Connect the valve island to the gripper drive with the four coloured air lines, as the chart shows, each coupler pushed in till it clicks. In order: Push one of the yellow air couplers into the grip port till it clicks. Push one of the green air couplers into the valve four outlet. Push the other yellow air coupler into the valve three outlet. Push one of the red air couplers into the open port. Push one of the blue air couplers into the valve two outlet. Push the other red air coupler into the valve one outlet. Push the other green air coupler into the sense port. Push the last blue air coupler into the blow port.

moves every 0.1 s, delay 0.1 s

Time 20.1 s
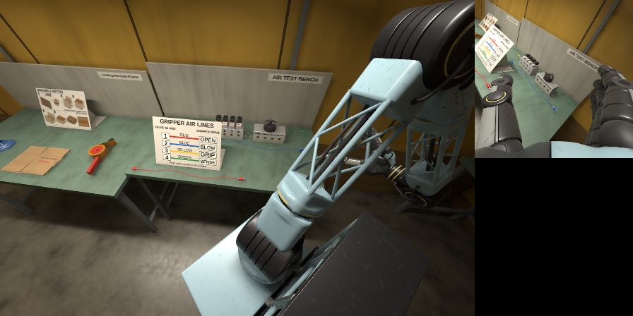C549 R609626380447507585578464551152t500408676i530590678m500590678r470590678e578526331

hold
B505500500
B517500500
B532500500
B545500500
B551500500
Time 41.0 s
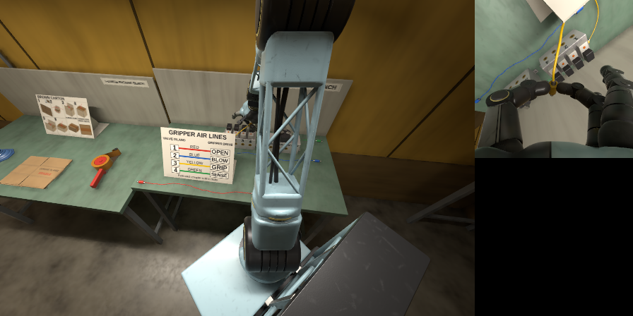C549 R518656443493592539431467564009t500482658i530594677m500514660r470594677e524513332

R515514497502491499500
R514514497503491499500
R515514497503490499500
R516515497502490499500
R515516498502491499500
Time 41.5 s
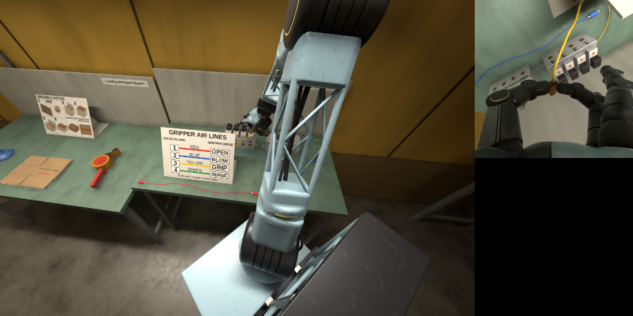C549 R526664442487590542419466549009t500482658i530594677m500514660r470594677e537515335

R514516498502491499500
R515516497503491499500
R516518497503491499500
R518522498503491499500
R519527499503491499500
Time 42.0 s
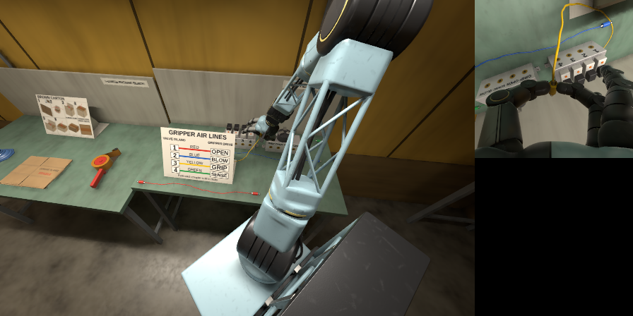C549 R534673441482589543411467532009t500482658i530594677m500514660r470594677e555520339

R521530500504491500500
R522535501504493501500
R523540502503495501500
R522544504503496501500
R521546506503497501500
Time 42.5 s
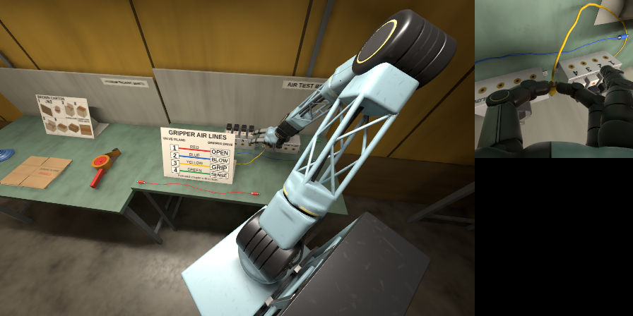C549 R545690441476586545408465517009t500482658i530594677m500514660r470594677e582536346

R520545506503498501500
R515539506502499501500
R511530505502499501500
R507519504
R504511502
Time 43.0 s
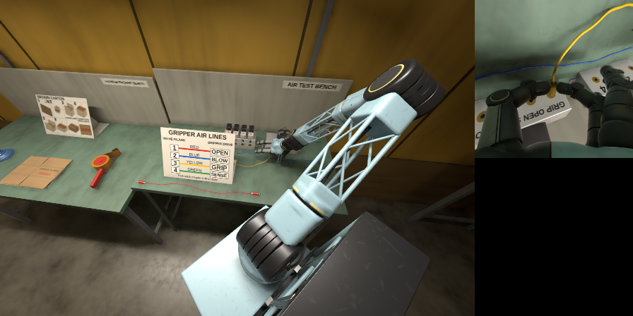C549 R554712445472583548408462511009t500482658i530594677m500514660r470594677e603559352

R501505501t500518488m500474484
Rt500515490i500498501m500479488r500498501
Rt500511493i500495502m500484492r500495502
Rt500510494i500497501m500486494r500497501
Ri500500499r500500499
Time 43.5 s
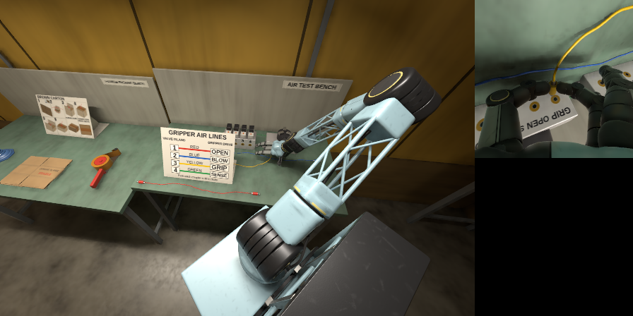C549 R555715445472583548408462511009t500482658i530591678m500514661r470591678e605562353

Ri500503499m500486493r500502499
hold
hold
R499499504r500501500
R498498509
R497497511501500499500
